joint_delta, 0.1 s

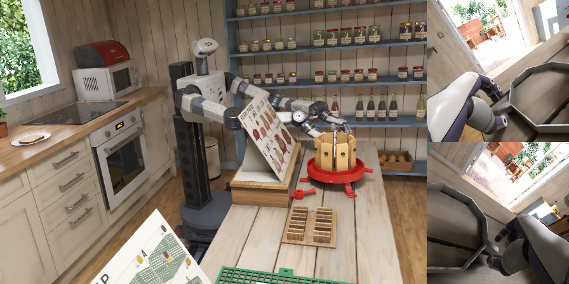R joints 75 8 -72 39 31 -50 45, 834 -118 29, 23 -10 -97, 97 -3 24, 18, tips 15 24 124, 15 70 126, 7 44 74, -10 40 66, -21 39 59. L joints 65 9 -48 42 37 -36 27, 842 91 31, 32 -26 -91, -94 4 -34, 30, tips 15 -24 124, 24 -70 125, 6 -69 126, -10 -40 66, -21 -39 60. Torso joints 575. Base. Camera 1378 -1766 744, -56 76 -34, 82 56 -11

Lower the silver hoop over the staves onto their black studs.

R495491500479496516499492t500505500i500493500m500500500r500500500l500500500 L499490500476502518492492t500497500i500503500m500506499r500500500l500500500 B500500500
